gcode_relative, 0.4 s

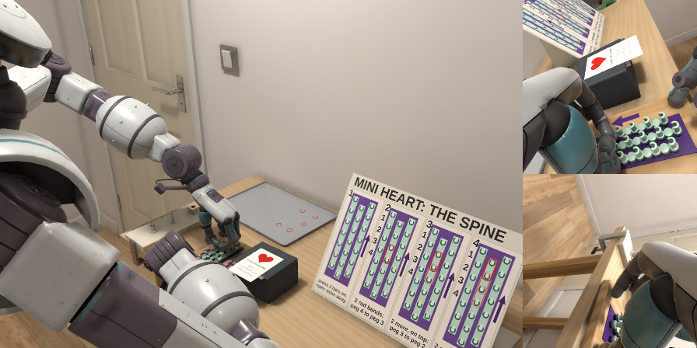R 445 148 32, 63 20 -75, -24 97 6, 42, tips 13 16 152, 21 103 153, 9 54 93. L 558 175 42, -3 -8 -100, -45 89 -6, 0, tips 24 -48 133, 28 -63 135, 9 -54 85. Camera 20 -893 832, 48 76 -44, 83 -55 -5

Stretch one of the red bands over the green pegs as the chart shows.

T1 G91 G1 X0.0 Y0.0 Z0.0 A0.0 B0.0 C0.0 S44.9
T2 G91 G1 X-3.7 Y12.7 Z-0.7
